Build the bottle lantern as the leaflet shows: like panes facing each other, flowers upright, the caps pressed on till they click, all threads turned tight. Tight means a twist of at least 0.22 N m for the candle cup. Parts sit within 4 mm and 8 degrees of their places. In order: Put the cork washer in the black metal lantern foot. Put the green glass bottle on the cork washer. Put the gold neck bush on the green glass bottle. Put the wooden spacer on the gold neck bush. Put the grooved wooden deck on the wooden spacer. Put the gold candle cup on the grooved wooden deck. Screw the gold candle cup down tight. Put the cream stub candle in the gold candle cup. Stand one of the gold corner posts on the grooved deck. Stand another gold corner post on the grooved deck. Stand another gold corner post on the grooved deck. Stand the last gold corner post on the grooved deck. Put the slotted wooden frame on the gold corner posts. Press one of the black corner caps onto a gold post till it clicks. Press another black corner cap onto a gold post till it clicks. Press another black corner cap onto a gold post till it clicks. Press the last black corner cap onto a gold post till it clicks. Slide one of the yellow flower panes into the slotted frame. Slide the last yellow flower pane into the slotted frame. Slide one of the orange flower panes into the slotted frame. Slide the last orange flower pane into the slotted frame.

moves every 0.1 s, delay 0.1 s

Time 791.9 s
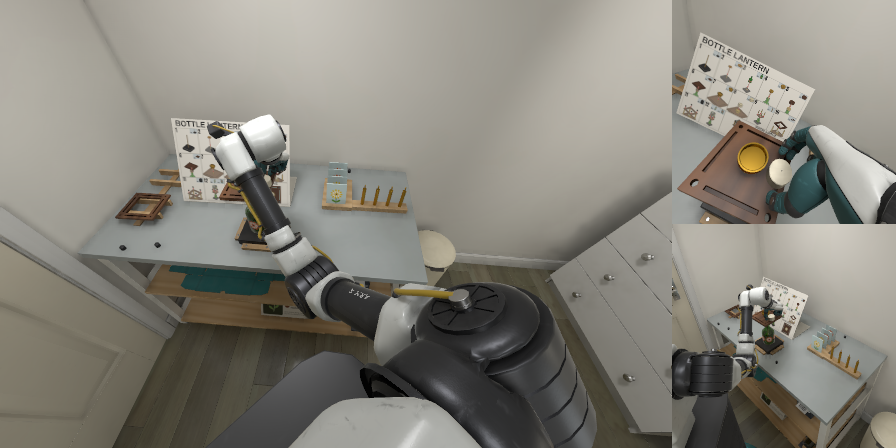C549 R455612381478597501505500600053t515513625i524581626m506581626r490540566l479539559e497614301 E459546

R497498499499500486500
R497498499500500487500
R498498499500500490500
R499499498500500494500
R500499498
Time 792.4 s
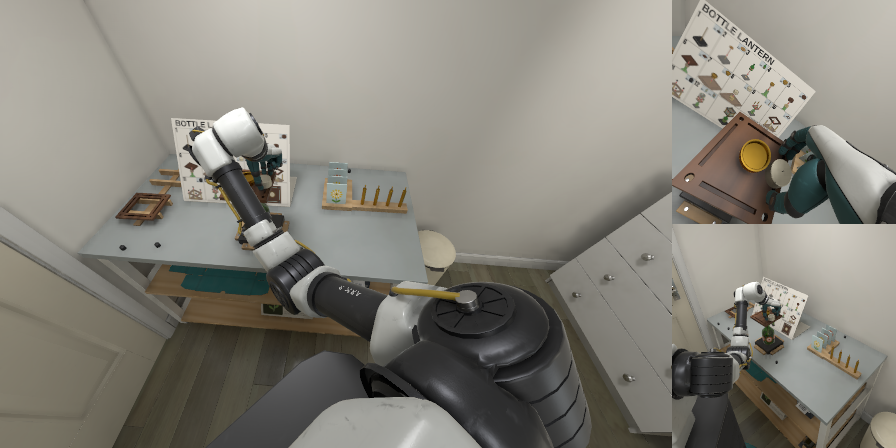C549 R455612381499600500505500600053t515513625i524581626m506581626r490540566l479539559e489608300 E459546

hold
hold
Rt500505500i500495500m500495500
hold
Rt500505500i500495500m500494500
Rt500504500i500495500m500494500
